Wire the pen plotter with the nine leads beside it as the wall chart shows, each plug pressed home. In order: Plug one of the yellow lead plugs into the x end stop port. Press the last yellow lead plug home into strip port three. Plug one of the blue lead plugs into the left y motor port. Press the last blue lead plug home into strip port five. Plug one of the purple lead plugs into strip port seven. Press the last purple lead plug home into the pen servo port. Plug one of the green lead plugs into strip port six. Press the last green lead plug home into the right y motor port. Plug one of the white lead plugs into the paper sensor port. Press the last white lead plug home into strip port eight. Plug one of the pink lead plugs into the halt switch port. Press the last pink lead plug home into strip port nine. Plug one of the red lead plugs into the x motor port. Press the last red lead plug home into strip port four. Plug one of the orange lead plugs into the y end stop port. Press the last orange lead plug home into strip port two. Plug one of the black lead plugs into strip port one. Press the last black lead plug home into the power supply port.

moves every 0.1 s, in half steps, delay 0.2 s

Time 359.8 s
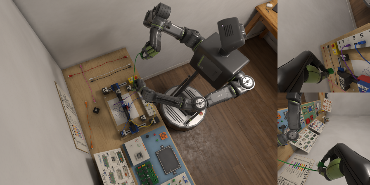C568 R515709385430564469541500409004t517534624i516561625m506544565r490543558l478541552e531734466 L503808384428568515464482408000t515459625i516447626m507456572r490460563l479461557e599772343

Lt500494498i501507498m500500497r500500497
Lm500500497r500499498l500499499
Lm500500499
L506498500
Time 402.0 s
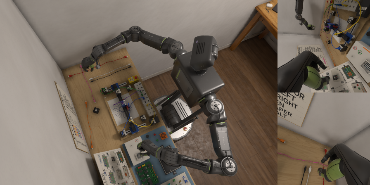C568 R421821424500600495401500490007t515531624i515562626m506543574r490540566l478539559e506778476 L513797278439574472542500409011t515472624i515434626m506457574r490460566l479461559e624768256

R508512508476550504500
R510510508477550506500
R510510506477550508500e509506510
R512512505478550510500
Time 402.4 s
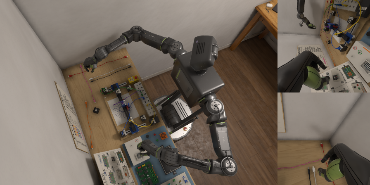C568 R422824425493597478404500527007t515531624i515562626m506543574r490540566l478539559e509781479 L513797278439574472542500409011t515472624i515434626m506457574r490460566l479461559e624768256

R512514505478550512500
R512518505479550514500
R511522503479550516500
R511528503482550517500
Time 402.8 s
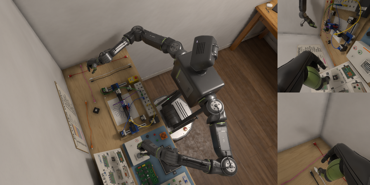C568 R423827425475591468420499560007t515531624i515562626m506543574r490540566l478539559e510783481 L513797278439574472542500409011t515472624i515434626m506457574r490460566l479461559e624768256

R511534501484548517500
R510538499488542516500
R510544499490538515500
R509550502494530514500e495532472
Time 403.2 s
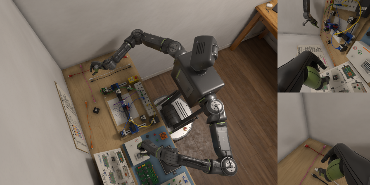C568 R424834426453583470446500584007t515531624i515562626m506543574r490540566l478539559e511789478 L513797278439574472542500409011t515472624i515434626m506457574r490460566l479461559e624768256

R507554502496522509500e498528476
R504550501497514505500e498524478 L502498501
R502540499
R502520499501502502500
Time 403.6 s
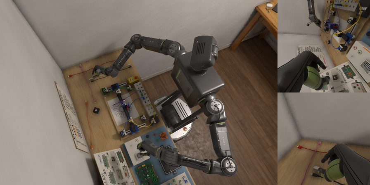C568 R425845426441577477464500593007t515531624i515562626m506543574r490540566l478539559e510796473 L513797278439574472542500409011t515472624i515434626m506457574r490460566l479461559e624768256

R502504501
R502498501
hold
hold
R496502501500498500500
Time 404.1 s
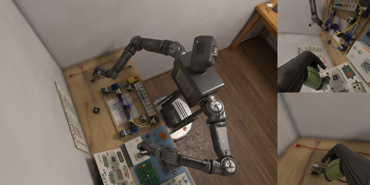C568 R425849426439577478466500594007t515531624i515562626m506543574r490540566l478539559e510799471 L513797278439574472542500409011t515472624i515434626m506457574r490460566l479461559e624768256

R488508501500494500500
R484512502500492500500
R484516502500492500500
R484518502500494500500
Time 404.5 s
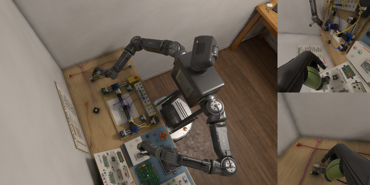C568 R423850426440577477463500593007t515531624i515562626m506543574r490540566l478539559e510799471 L513797278439574472542500409011t515472624i515434626m506457574r490460566l479461559e624768256

R485518500500494500500
R491516498
R496514499
hold
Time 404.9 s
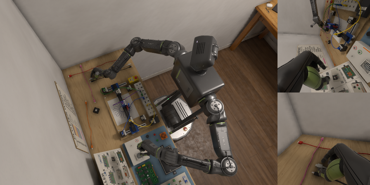C568 R420855426442577474459500591007t515531624i515562626m506543574r490540566l478539559e510800469 L513797278439574472542500409011t515472624i515434626m506457574r490460566l479461559e624768256

R500500500
hold
hold
hold
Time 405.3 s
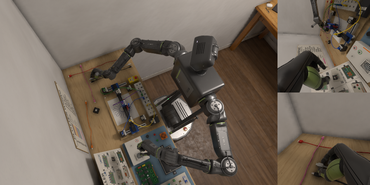C568 R419856426441577474459500591007t515531624i515562626m506543574r490540566l478539559e510801468 L513797278439574472542500409011t515472624i515434626m506457574r490460566l479461559e624768256

hold
Rt500499500
R501500502
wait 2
R502502499
R502504499
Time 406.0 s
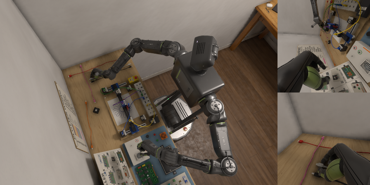C568 R419856426441577474459500591007t515530624i515562626m506543574r490540566l478539559e510801468 L513797278439574472542500409011t515472624i515434626m506457574r490460566l479461559e624768256

R500506500t499499501
R500506500499498498500
Ri499501500
Rt498499500i499501499
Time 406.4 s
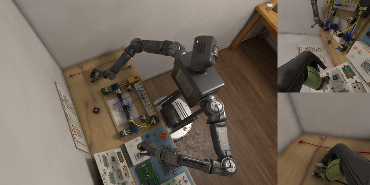C568 R419856426441576474459500591007t516531624i515562626m506543574r490540566l478539559e510801468 L514797278439574472542500409011t515472624i515434626m506457574r490460566l479461559e624768256

hold
R502508501t499506500i501495500
Rt499505500i501497500
Ri501496500
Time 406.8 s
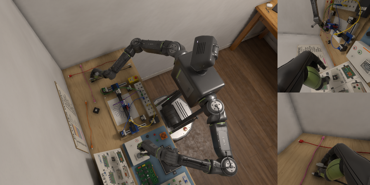C568 R419856426442577473458500591007t516531624i515562625m506544574r490540566l478539559e510801468 L514797278439574472542500409011t515472624i515434626m506457574r490460566l479461559e624768256

Rt498507499i500495500
Rt498502499i500499500
Rt498508498i500494498m500500499r500500499
Rt499513496i501490496m500500497r500500497l501500497
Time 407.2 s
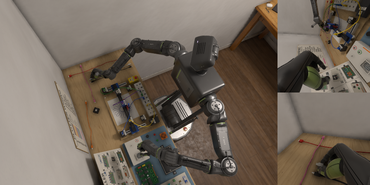C568 R419856426442577473458500591001t517535625i516559626m506543574r490540566l478539559e510801468 L514797278439574472542500409011t515472624i515434626m506457574r490460566l479461559e624768256

Rt500516495i502487495
Rm500500497r500500497
Ri502487495m500500497r500500497l501501498
Rm500500497l501501498
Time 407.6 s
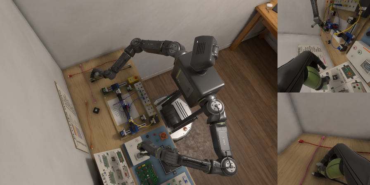C568 R419856426442577473458500591000t517536625i516558625m506544572r490540563l479539557e510801468 L514797278439574472542500409011t515472624i515434626m506457574r490460566l479461559e624768256

hold
Rt499515494m500500497r500500497l500500498
R502502499
R502494501
R502480501t499515495m500500497r500501498l500501498
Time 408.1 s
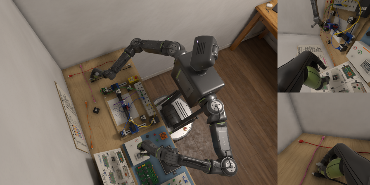C568 R419857426442577473458500591000t517536625i516558625m506544568r490540560l479540554e510801468 L514797278439574472542500409011t515472624i515434626m506457574r490460566l479461559e624768256

R502464501t500512496i502488496
R507452502501498498500t499507498i501492498m500500497r500501498
R510446506503494495500t500506498i501494498m500501498r499501499e495470520
R515438508506490490500m500501500r499502500
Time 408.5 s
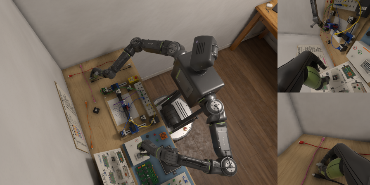C568 R419853426442577473458500591000t516536624i516558625m506544565r490541558l479541552e510800469 L513797278439574472542500409011t515472624i515434626m506457574r490460566l479461559e624768256

R520434511508486485500m500500501l500500501
R524428512512482482500r500501501
R531426514515476479500
R536424517518472476500t501508498i501493498
